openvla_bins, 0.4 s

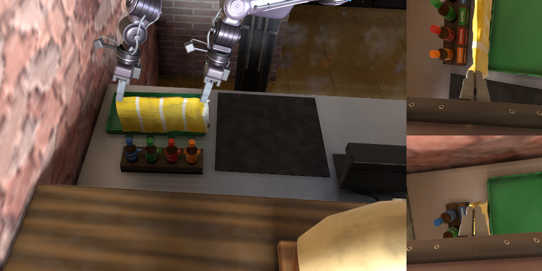R -250 -118 1177, -28 80 53, 1 -55 84, 2. L 2 -113 1177, -29 80 53, 1 -55 84, 2. Base. Camera 991, 3 -66 -75

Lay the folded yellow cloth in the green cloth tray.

106 128 127 127 127 128 0 106 128 128 127 127 127 0 128 128 128
